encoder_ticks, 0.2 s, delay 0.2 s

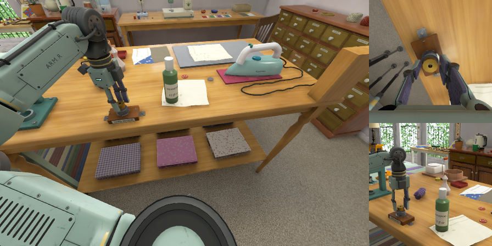R joints -75 106 73 97 -109 -104 77, 671 194 71, 0 0 -100, 97 -24 0, 43. Torso joints 590. Base. Camera 235 -8 415, 67 -7 -74, -10 -100 0
1196,3259,2876,3152,806,862,2921,43,590,0,0,2048

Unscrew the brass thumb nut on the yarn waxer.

1196,3254,2872,3155,814,858,3518,43,591,0,0,2048
